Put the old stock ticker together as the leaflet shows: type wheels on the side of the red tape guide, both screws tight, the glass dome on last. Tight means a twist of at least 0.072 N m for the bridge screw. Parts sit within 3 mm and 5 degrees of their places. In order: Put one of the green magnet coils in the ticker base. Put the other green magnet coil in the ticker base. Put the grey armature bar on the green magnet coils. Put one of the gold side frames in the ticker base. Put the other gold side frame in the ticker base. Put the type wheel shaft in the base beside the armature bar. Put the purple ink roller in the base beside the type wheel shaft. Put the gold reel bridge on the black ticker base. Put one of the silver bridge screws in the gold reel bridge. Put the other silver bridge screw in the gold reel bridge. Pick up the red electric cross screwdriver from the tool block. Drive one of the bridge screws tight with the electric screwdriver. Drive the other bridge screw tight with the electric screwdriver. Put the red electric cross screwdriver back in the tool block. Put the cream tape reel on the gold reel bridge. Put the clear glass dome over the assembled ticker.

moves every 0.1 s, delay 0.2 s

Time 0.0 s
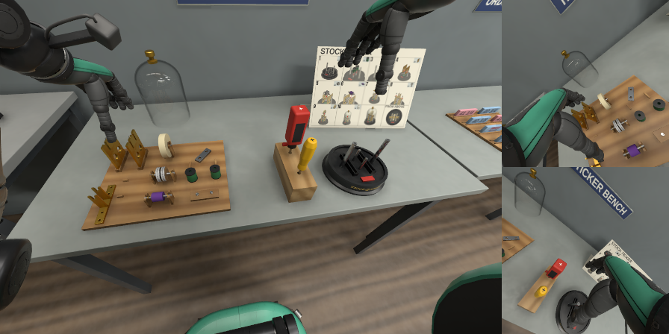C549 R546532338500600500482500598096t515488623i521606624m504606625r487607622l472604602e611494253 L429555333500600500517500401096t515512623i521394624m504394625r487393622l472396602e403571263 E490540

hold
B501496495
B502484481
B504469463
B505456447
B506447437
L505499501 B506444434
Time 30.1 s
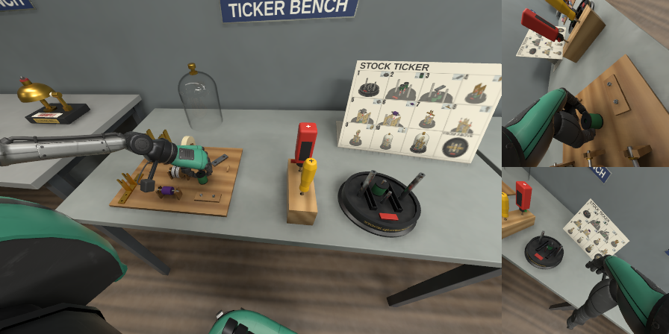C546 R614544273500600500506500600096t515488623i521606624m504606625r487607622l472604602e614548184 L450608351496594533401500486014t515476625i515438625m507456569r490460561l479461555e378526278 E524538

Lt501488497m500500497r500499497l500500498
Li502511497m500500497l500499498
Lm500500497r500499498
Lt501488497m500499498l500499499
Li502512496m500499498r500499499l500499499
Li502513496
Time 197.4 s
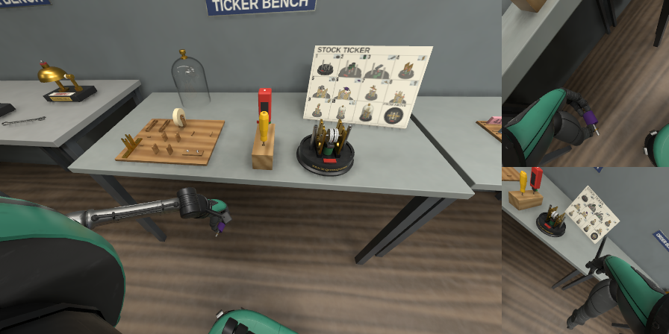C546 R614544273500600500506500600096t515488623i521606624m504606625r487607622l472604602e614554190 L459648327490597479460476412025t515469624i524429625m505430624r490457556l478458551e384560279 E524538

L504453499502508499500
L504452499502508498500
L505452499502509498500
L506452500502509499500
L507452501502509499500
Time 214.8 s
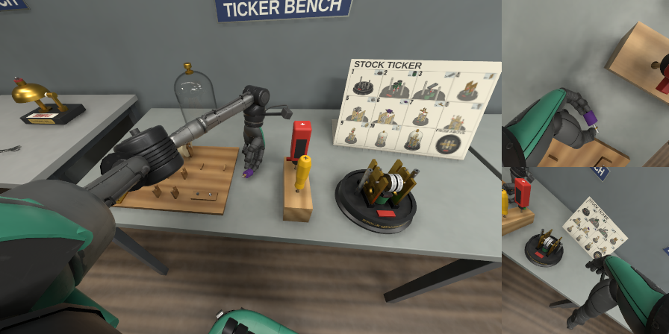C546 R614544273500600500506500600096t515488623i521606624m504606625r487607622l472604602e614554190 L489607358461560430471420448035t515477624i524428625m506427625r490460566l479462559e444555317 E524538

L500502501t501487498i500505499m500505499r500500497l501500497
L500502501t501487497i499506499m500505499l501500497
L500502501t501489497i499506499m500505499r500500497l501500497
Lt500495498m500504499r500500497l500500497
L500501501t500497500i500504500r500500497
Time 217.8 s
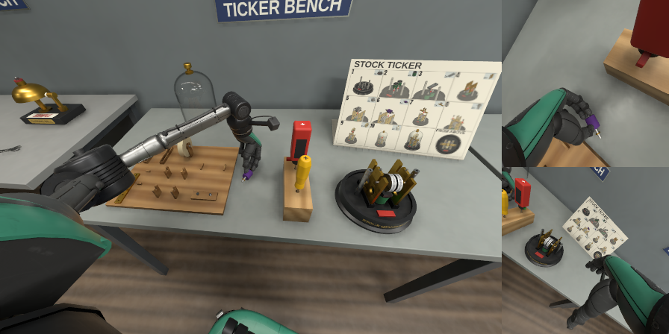C546 R614544273500600500506500600096t515488623i521606624m504606625r487607622l472604602e614554190 L488608357480590461455456422017t515469624i524437625m506437625r490459566l479461559e416560309 E524538

L499497498512500493500
L499497498513500492500
L499497498511500493500
L499497499506500496500
L500496500
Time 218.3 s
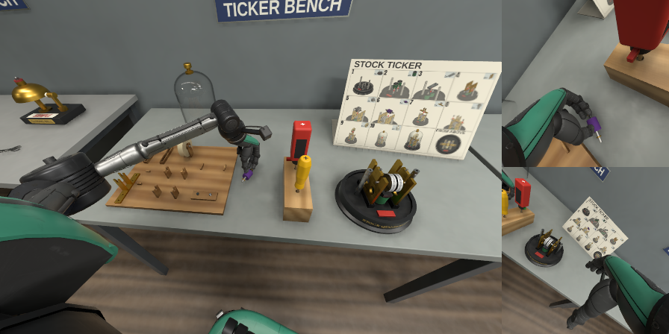C546 R614544273500600500506500600096t515488623i521606624m504606625r487607622l472604602e614554190 L488608357492598480452479415017t515469624i524437625m506437625r490459566l479461559e406560303 E524538

L500496500
L500494500
L500491500e499494502
L500489500
L499488500
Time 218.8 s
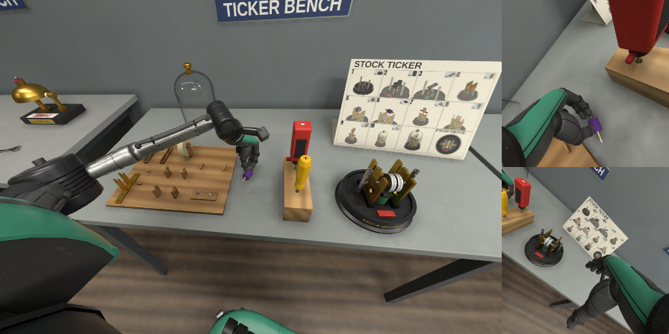C546 R614544273500600500506500600096t515488623i521606624m504606625r487607622l472604602e614554190 L489605357493598482451481415017t515469624i524437625m506437625r490459566l479461559e405559303 E524538

L500489500
L500490500
L500494500
L500497500
hold
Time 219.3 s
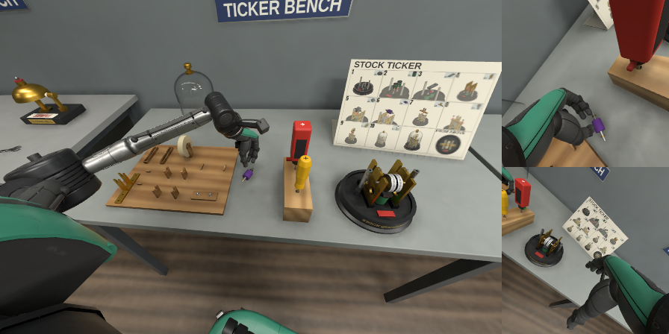C546 R614545273500600500506500600096t515488623i521606624m504606625r487607622l472604602e614554190 L488600357493598482451481415017t515469624i524437625m506437625r490459566l479461559e405557304 E524538

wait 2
Lt500501500i500499500
Lt500508502i499490503m499506495
Lt499522503i497477503m499517480
Lt500531501i494466500m499517464
Lt501530498i493470496m500511460
Lt501522496i497482496m501502472
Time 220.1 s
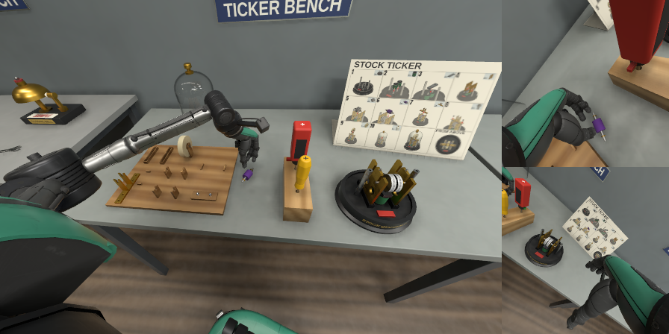C546 R614544273500600500506500600096t515488623i521606624m504606625r487607622l472604602e614554190 L488600357493598482451481415034t514484627i522419629m505451611r490459566l479461559e405557304 E524538

Li497493497m501500487
Lm501500495
hold
L499500499502500499500t500495501i499503500
L498499497505501498500t500489501i500504500
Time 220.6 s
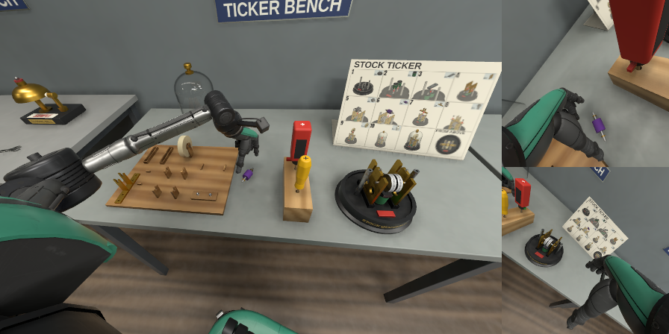C546 R614545273500600500506500600096t515488623i521606624m504606625r487607622l472604602e614554190 L488600357493598482451481415069t515512623i516398625m506457574r490459566l479461559e405557304 E524538

L497499494508502497500t500492501i500502500
L496500492510503496500t500495500
L496504492511503495500
L497508494508502496500
L498510496505501498500t500498500i500494498
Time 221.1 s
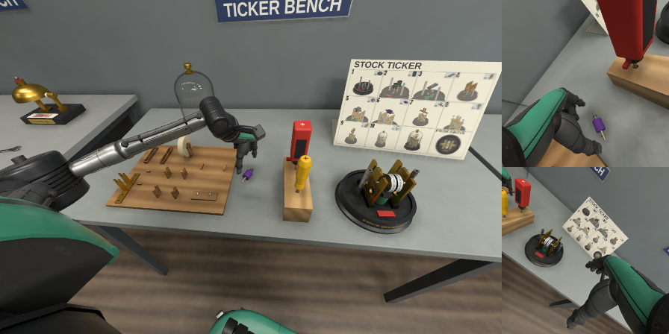C546 R614545273500600500506500600096t515488623i521606624m504606625r487607622l472604602e614554190 L487600355497600493448493415055t515501624i515407627m506457574r490459566l479461559e398555299 E524538

L500507499502501499500t500492501i499500500m500500499r500500499l500500499
L500504500t500501500i500495498m500500501r500500501l501500500
L500501500i500496498m500500501
Li500496498l500500501
hold
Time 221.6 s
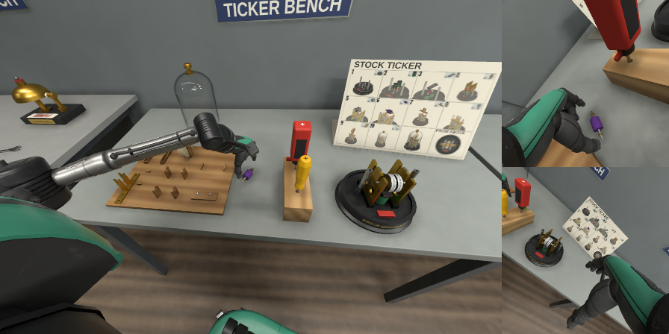C546 R614545273500600500506500600096t515488623i521606624m504606625r487607622l472604602e614554190 L487604354500600500447500416052t515498625i515406627m506457574r490459566l479461559e396555297 E524538

Li500496498
Li500496498
Lt500495500i500496499m500500499r500500499
Lt500488501i500503501m500500497r500500497l500500498
Lt500482501i500511502l501500497
Lt500505500i500495498m500500501r500500501l501500500
L500504500i500492497l500500502
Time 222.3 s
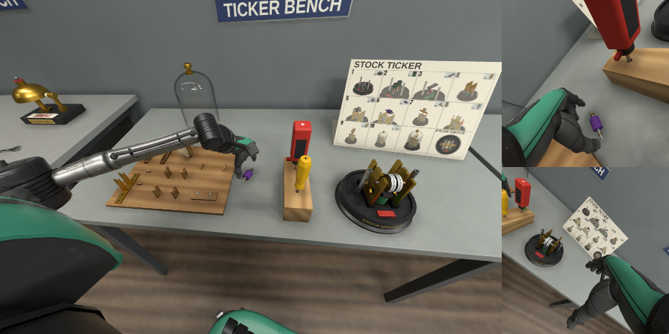C546 R614544273500600500506500600096t515488623i521606624m504606625r487607622l472604602e614554190 L487604354500600500447500415041t515490625i515411628m507457572r491459564l479461558e396555297 E524538

L499510499i500493498l500500502
L499516499t500500499i500499500
L500518499500499500500t500502499i500499500
L500516500t500499500i500503500
L500511500t500503500i500501499
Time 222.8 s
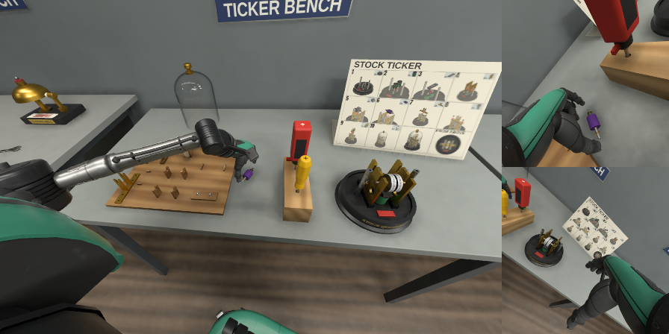C546 R614544273500600500506500600096t515488623i521606624m504606625r487607622l472604602e614554190 L487609354500600500447500415053t515499624i515404626m506457574r490459566l479461560e396557297 E524538

L500506500
hold
hold
L500500500
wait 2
Lt500496500i500506500
Lt500495500i500507500
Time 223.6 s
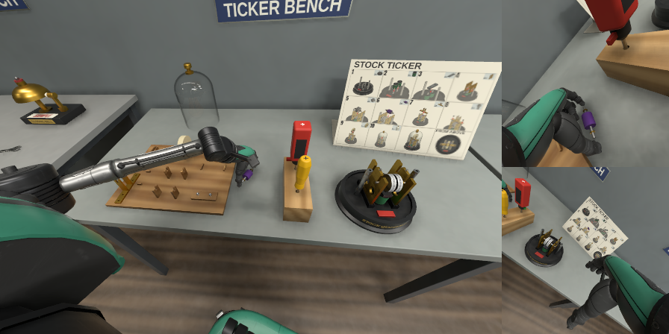C546 R614545273500600500506500600096t515488623i521606624m504606625r487607622l472604602e614554190 L487613354500600500447500415056t515501624i515405625m506457574r490459566l479461560e396558296 E524538

L500500500i500507500
Lt500496500i500507500
Lt500499500i500502500
Lt500496500i500505500r500500499l500500499
Lt500491500i501509500m500500497r500500497l500500498
Lt500487500i501513500l501500497
Lm500500497r499500497
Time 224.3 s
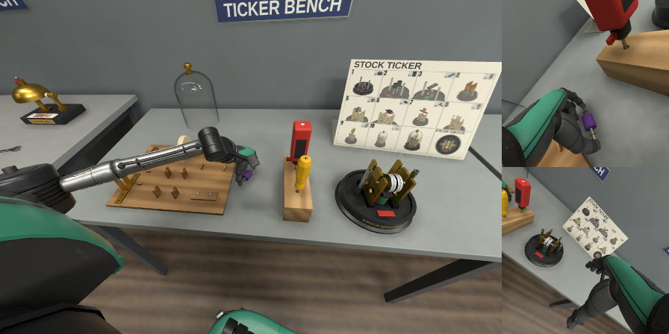C546 R614545273500600500506500600096t515488623i521606624m504606625r487607622l472604602e614554190 L487613354500600500447500415047t515496624i515413625m506457573r491459565l479461559e396558296 E524538

Lt500487500i500514500m500500497r499500497l501499497
Lm500500497r500500497
Lm500500497r500500497l500500498
Lm500500497r500499497l500500498
hold
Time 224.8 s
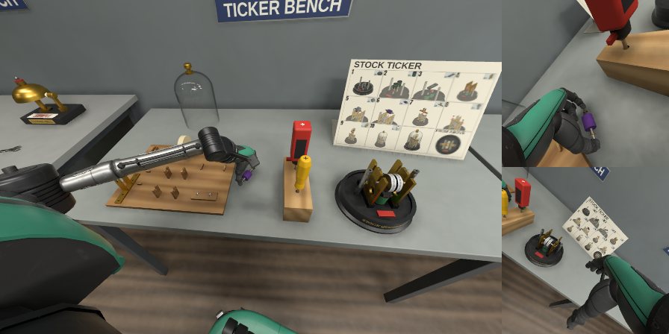C546 R614545273500600500506500600096t515488623i521606624m504606625r487607622l472604602e614554190 L487613354500600500447500415046t515496624i514414625m507457568r490459560l479460555e396558296 E524538

Lm500500497r500499497l500499498
hold
hold
L502489500500501500500m500499498r500499499l500499499
L506478503500502500500
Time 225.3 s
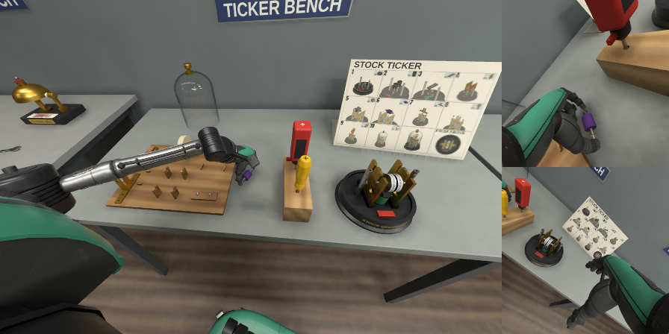C546 R614545273500600500506500600096t515488623i521606624m504606625r487607622l472604602e614554190 L487613354500600500447500415046t515496624i514414625m507456564r490458557l479459552e396558296 E524538

L519471510500506500500t500488500i501512499m500499499r499499499l500499499
L532472516500510500500t500489499i501510499
L541474520500513500500t500502500i500500501m500501511r500502510l501502508
L529484514500509500500t500499500i499502501l501503509
Lt500497500i499503500
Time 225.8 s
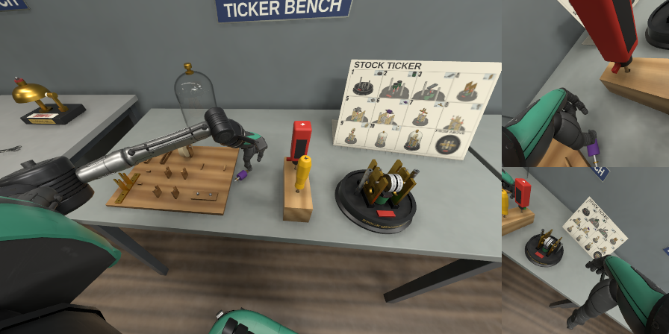C546 R614544273500600500506500600096t515488623i521606624m504606625r487607622l472604602e614554190 L498601359500600499437500422020t515479624i516432625m507456566r490459558l478459553e406560303 E524538

L500499500t500495500i500506500
Lt500495500i500505500
L500500500500500500500t500496500i500505500
Lt500496500i501506500
Lt500496500i501505500
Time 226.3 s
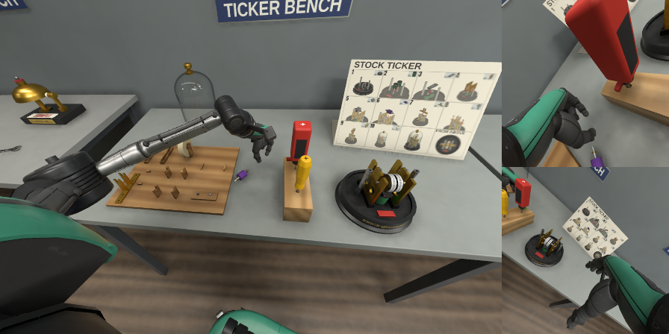C546 R614544273500600500506500600096t515488623i521606624m504606625r487607622l472604602e614554190 L501599361500600499435500424014t515475624i515437626m507456574r490460566l479461560e409560305 E524538

Lt500496500i501505500
L499499499t499496500i500505500
Lt499495500i500505500
Lt500495500i501506500
Lt500495500
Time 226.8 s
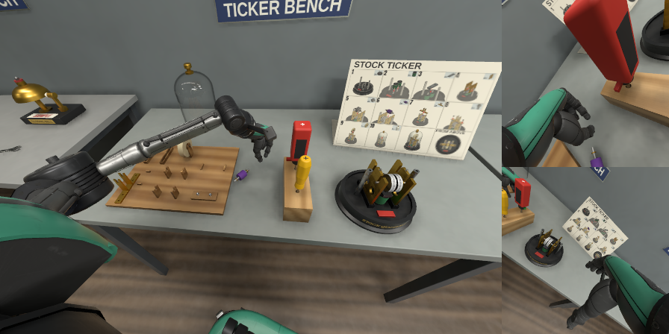C546 R614544273500600500506500600096t515488623i521606624m504606625r487607622l472604602e614554190 L501599361500600499435499424004t515469624i516445626m507456574r490460566l479461560e409560305 E524538

Lt500495500
L498500500t500495500
L495500500t500495500 B501498498
L491499500500499500500t500495500 B502496496
L488499500t500497500i500501500 B503493494
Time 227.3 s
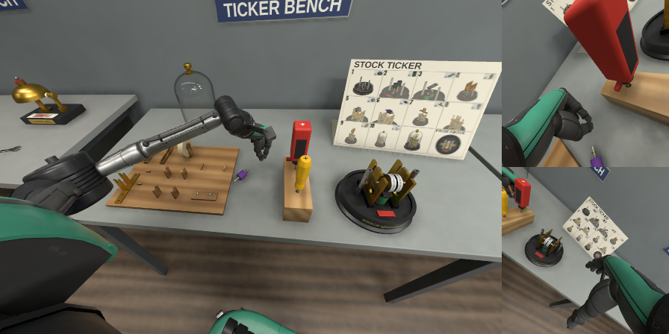C546 R614544273500600500506500600096t515488623i521606624m504606625r487607622l472604602e614554190 L500599361500600499435499424000t515462625i517449626m507456574r490460566l479461560e408560305 E524538

L484500500500498500500t501494498i501506498r500500499l500500499 B504492493
L479500499500498500500t501490496i501511496m500500497r500500497l500500497 B505490491
L476500499500498500500l501500497 B506489490
L473499500500498500500t501494499i500502500m500500497r500500497 B507487488
L472500499500497500500t501493498i500503499l500499499 B507486487
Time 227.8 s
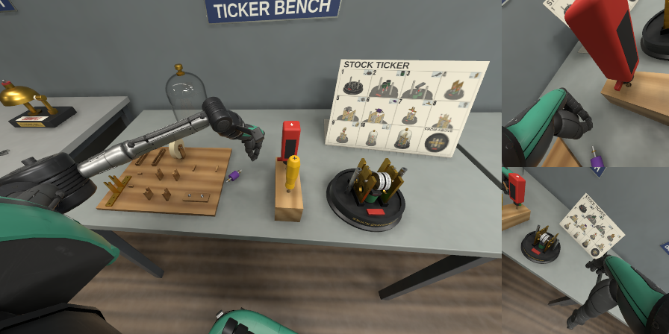C546 R614544273500600500506500600096t515488623i521606624m504606625r487607622l472604602e614554190 L491599361500600500437500422000t514461625i517451625m507456571r490460564l479461557e401557301 E524538

L470499498t501493499i500502500 B507485486
L469500498500497500500t501495499i500501500m500500501r500500501l500500501 B507485486
L468499498500497500500t502488496i502509497r500500501l500500501 B508484486
L469500498499497500500t502486495i502513495m500500497r500499498l500499498 B507485487
L470499497499498501500t502488496i502512496m500500497r500500497l501499498 B507485487
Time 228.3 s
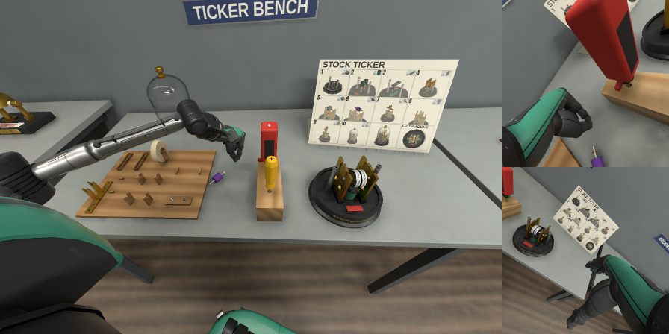C546 R614544273500600500506500600096t515488623i521606624m504606625r487607622l472604602e614554190 L476599360500600500441500419000t514459625i517449626m507456571r490460563l479461557e390549294 E524538

L472500497500498501500t502488496m500500497r500500497l501499498 B507486487
L474500497500498500500t502489496i502510496m500500497r500500497l500499498 B507487488
L478500498500498500500t501497499i500502499m500500499r500499499l500500499 B506489490
L480499498500498500500t501498500i499499500m500500502r500500502l500501502 B505490491
L483499498m500500505r500500504l500501504 B504492493
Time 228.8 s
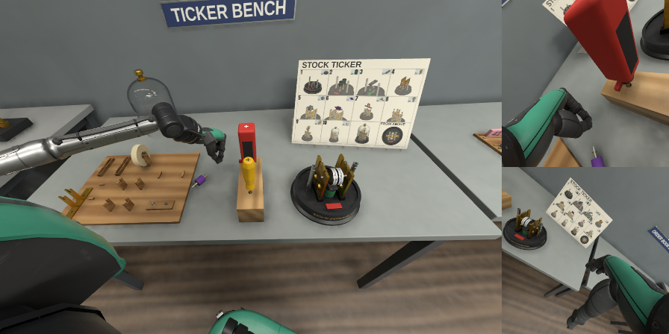C546 R614545273500600500506500600096t515488623i521606624m504606625r487607622l472604602e613554190 L463599359500600499444500417000t514461625i517451625m507456566r490459559l479459554e382539287 E524538

L488500498499499500500t501496499m500500505r500501505l500501504 B502494495
L493500498m500500504 B501496497
L496500499m500500503r500500502l501500502
Lr500500501
Lr500500501l500500501
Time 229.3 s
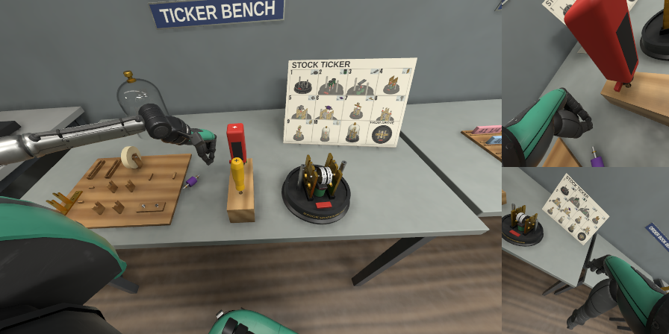C546 R614545273500600500506500600096t515488623i521606624m504606625r487607622l472604602e614554190 L457599358500600499445499416000t514461625i517450625m507457573r490460565l479461559e380534284 E524538

hold
hold
hold
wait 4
L498498499500496500500
L496496498500491500500t501501500i499495502
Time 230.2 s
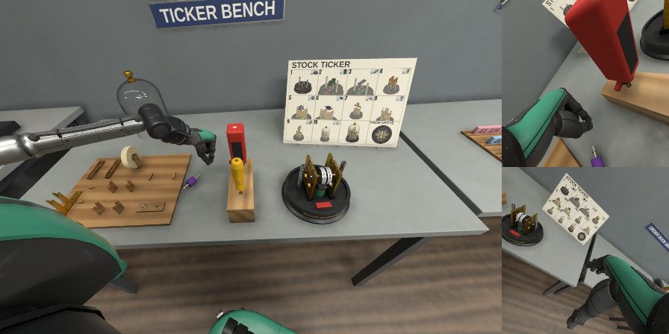C546 R614544273500600500506500600096t515488623i521606624m504606625r487607622l472604602e614554190 L457599358500600499445499416000t514461625i517450625m507457574r490460566l478461559e381534284 E524538

L494493497500486500500t501510500i498485502
L493492496500483500500t501516499i498479500
L493492496500481500500t501515499i499481499
L493492496500481500500t500509499i500488498
L493492496500480501500i500495499
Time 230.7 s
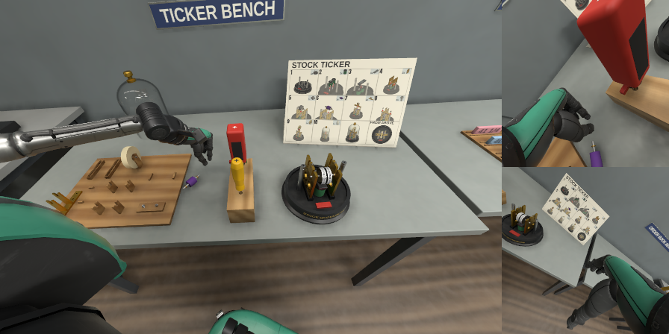C546 R614544273500600500506500600096t515488623i521606624m504606625r487607622l472604602e614554190 L455596357500600499463499407012t515473625i515435627m507456574r490460566l478461559e380531282 E524538

L493492495500480501500
L493492496500480500500
L492492496500481500500
L492492496500481501500
L492493495500480501500
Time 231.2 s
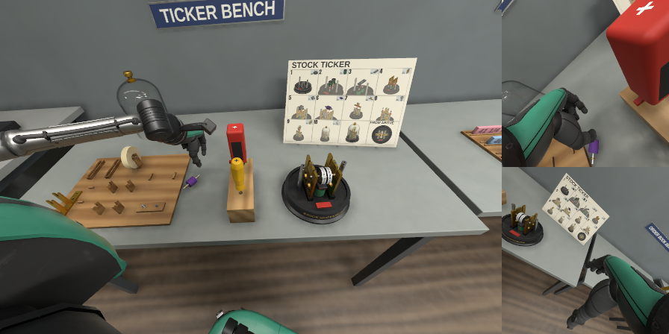C546 R614545273500600500506500600096t515488623i521606624m504606625r487607622l472604602e614554190 L451592355501600499497499400022t515479624i515428625m507456574r490460566l478461559e380531283 E524538

L493493496500480500500
L493493496499481500500
L492494496499481501500
L492495496500480501500
L492496496500480501500
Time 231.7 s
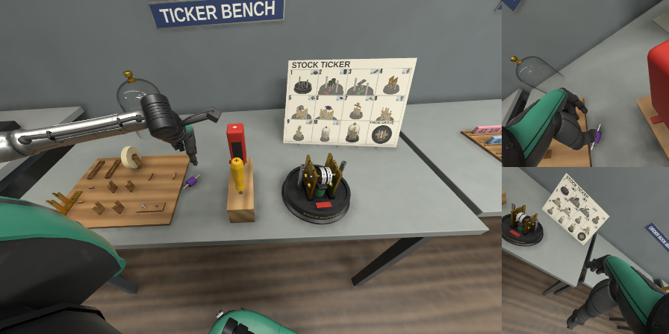C546 R614544273500600500506500600096t515488623i521606624m504606625r487607622l472604602e614554190 L447589353500600499531499405022t515479624i515428625m507456574r490460566l478461559e381535285 E524538

L493498496500480500500
L493500495499481500500
L492503495500481501500
L492508496500480501500
L492514496500480501500
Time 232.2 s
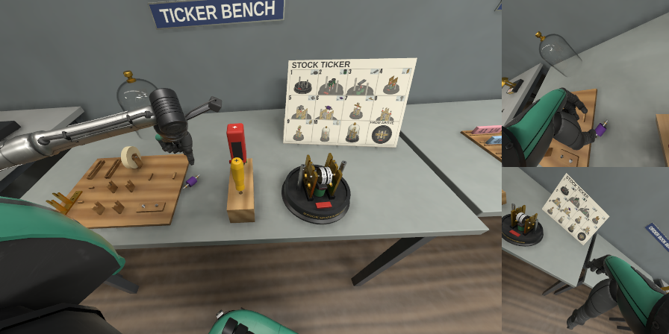C546 R614544273500600500506500600096t515488623i521606624m504606625r487607622l472604602e614554190 L444588351501600499561499421022t515479624i515428625m507456574r490460566l478461559e384541289 E524538

L494525497499483500500
L495534497499488500500
L497533498500493500500
L498524499
L500513500
